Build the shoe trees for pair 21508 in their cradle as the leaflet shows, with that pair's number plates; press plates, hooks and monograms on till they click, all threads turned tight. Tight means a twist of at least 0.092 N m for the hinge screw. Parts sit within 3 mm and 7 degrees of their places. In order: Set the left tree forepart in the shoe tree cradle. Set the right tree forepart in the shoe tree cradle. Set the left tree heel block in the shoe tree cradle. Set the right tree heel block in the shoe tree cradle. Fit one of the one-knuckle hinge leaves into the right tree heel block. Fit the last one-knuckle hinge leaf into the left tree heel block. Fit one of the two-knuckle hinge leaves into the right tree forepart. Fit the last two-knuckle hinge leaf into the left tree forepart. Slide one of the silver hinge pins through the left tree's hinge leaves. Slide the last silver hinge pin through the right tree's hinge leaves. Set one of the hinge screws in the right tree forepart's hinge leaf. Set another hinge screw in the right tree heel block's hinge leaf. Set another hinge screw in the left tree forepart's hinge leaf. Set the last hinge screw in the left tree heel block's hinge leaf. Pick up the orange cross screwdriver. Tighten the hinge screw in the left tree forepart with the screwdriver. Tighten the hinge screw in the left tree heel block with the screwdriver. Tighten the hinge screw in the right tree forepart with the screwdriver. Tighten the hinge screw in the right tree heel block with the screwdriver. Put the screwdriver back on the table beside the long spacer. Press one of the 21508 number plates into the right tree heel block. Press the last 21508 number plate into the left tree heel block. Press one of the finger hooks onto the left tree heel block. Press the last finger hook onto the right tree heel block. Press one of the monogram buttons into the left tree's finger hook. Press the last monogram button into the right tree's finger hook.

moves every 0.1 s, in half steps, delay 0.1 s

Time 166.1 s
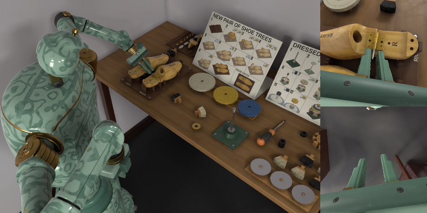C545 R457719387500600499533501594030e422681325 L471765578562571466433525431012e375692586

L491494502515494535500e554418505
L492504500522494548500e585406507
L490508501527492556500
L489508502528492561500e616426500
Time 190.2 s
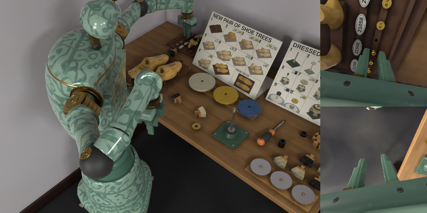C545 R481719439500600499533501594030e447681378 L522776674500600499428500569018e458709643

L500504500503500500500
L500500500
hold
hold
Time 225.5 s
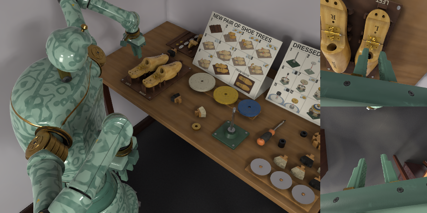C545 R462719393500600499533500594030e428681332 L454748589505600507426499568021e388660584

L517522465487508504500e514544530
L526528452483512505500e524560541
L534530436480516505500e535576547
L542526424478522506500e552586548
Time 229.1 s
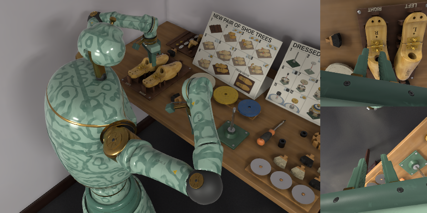C545 R521719431501600500480500598030e518681359 L473744568500600500451500587021e410700597

B526490563
B524491557
B521492551
B518493543
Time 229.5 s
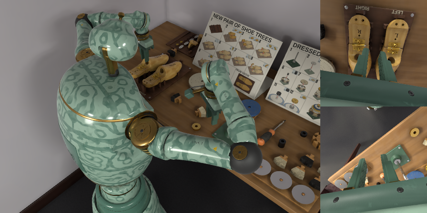C545 R535719451501600500463501593030e547681380 L464744576500600500436500577021e396700594

B515494536
B511496527
B507497518
B504499509
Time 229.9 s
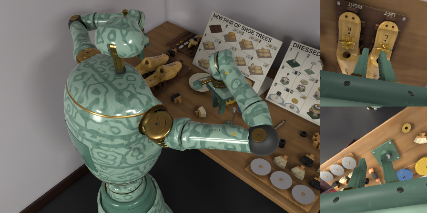C545 R542719462501600500454501589030e561681394 L458744580500600500429500570021e388700591

hold
hold
hold
R501486499500502500500 L501488499
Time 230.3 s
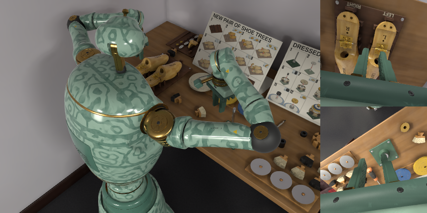C545 R542719463501600500454501589030e563681397 L457744581500600500428500569021e387700590

R506478500500508500500 L503480497
R514490503500520500500 L506494497
R525512507500534500503 L510514496
R538530512500548497500 L510516496
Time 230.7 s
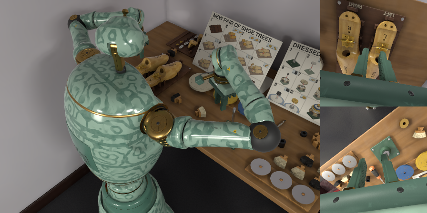C545 R544717464501600500463500593032e563680397 L458743580500600500428500569021e388699591

R547538514500560497500 L503506497
R549540512500566497500
R549542512500568497504
R552544512500568497500
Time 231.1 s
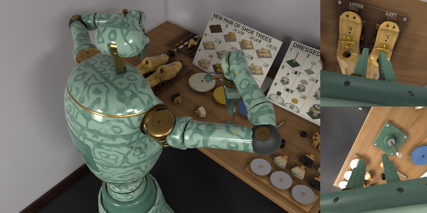C545 R554725467502600499506501600037e564685397 L459744580500600500428500570021e389700591

R553544514500570497500
R553544514500570497500
R550542514500568497504
R550542514500568497500
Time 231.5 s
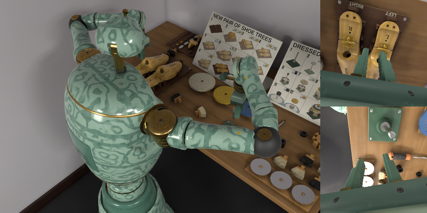C545 R565734469502600498553501585041e566690399 L459744580500600500428500570021e389700591

R550544514500570497500
R552544515500568497500
R550542514500568497504
R550542514500568497500
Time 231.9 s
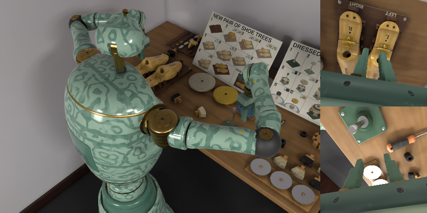C545 R576744473501600497588501548045e568695402 L459744580500600500428500570021e389700591

R550542514500568497500
R550544514499568499500
R550542514499568499504
R550542514499568499500
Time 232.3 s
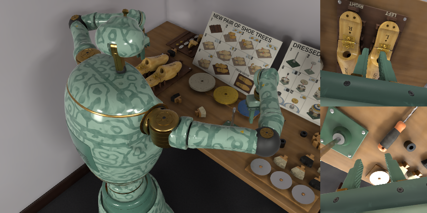C545 R586753475500600495600500500049e569700407 L459744580500600500428500569021e389700591

R550542514500568497500
R550544514500568497500
R549542515499566499504
R543538515500560500500
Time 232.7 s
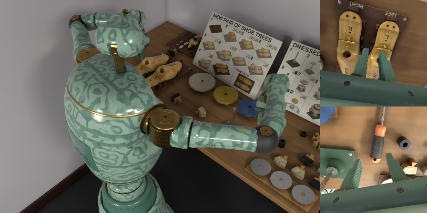C545 R597762478498600495588500452053e570705413 L459744580500600500428500570021e389700591

R535532512501550499500
R522532507500532497500
R511532503499516499500
R504522502
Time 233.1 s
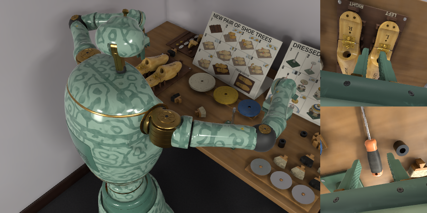C545 R604769480496600496569499428053e571710419 L459744580500600500428500570021e389700591

R501506501501502499500
R500498500
hold
hold
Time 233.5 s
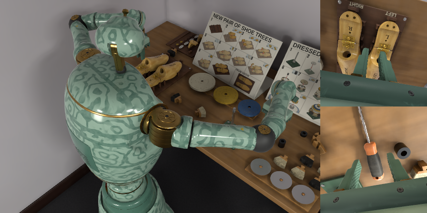C545 R604771480497600496568499426053e571712420 L459744580500600500428500570021e389700591

R499504499
R496508498
R496510498
R496510498
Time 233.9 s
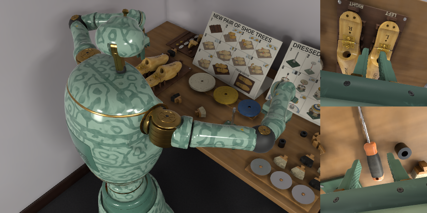C545 R604772480497600496568499426053e570712419 L459744580500600500428500570021e389700591

R494510497
R494510497
R494510497
R496510498
